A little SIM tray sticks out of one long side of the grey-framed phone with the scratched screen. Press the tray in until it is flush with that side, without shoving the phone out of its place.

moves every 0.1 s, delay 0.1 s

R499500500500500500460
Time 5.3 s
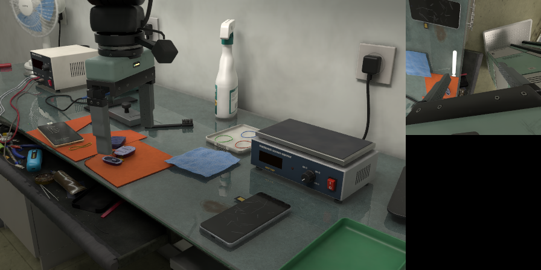C522 R471563401500600500461500408110e458448338

R502500501500499499460
R505502503500496499460
R512505506500492497500
R519508510501487496460
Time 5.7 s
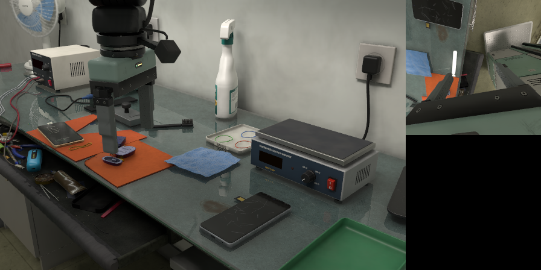C522 R474564402502600500466501406070e458450339

R523510513501483495460
R526512515501481494460
R526513515501481493470
R527513515502481493500
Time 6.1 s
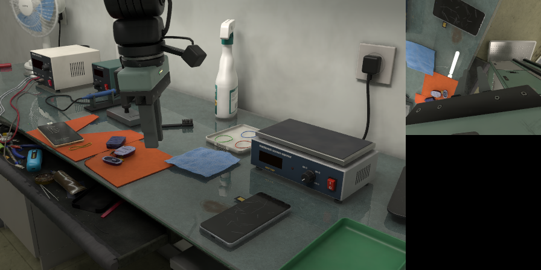C522 R482568407508600502487503401003e461455341

R527513515502481494500
R526513515501481494500
R526514515501481494500
R525514515501480493500
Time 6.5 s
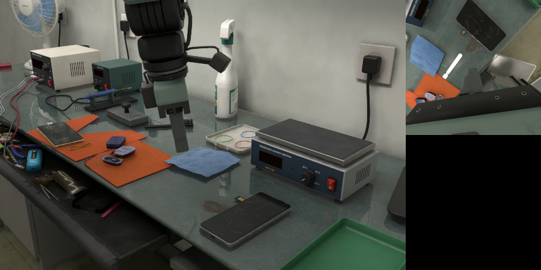C522 R493573413515599507514505401000e465462344

R525515514501481493500
R524516515502481493500
R524517514502481494500
R523518514501481494500
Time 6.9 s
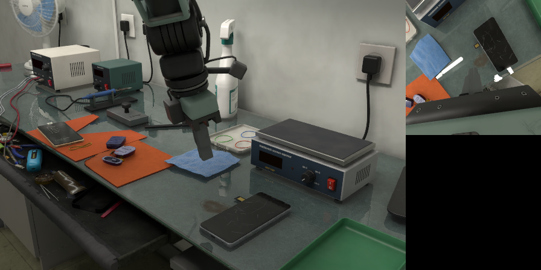C522 R504581420522597515543504410000e471473347

R522518513501481494500
R519519513501482494500
R516516510501485495500
R511511507501489496500
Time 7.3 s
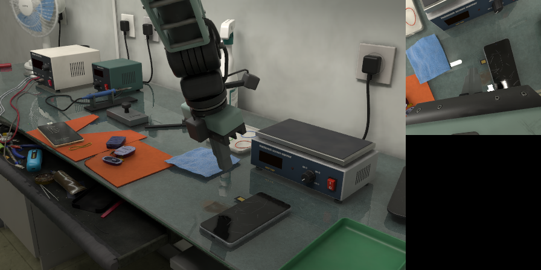C522 R512588425524595521564501423000e475483347

R506505504
R501502501501498499500
hold
hold
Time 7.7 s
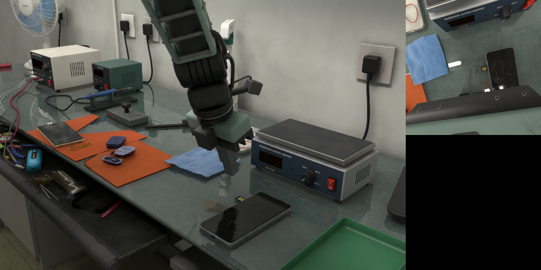C522 R514590426525594523568500427000e476485347

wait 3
R499499500
R498499500
hold
R499499500
hold
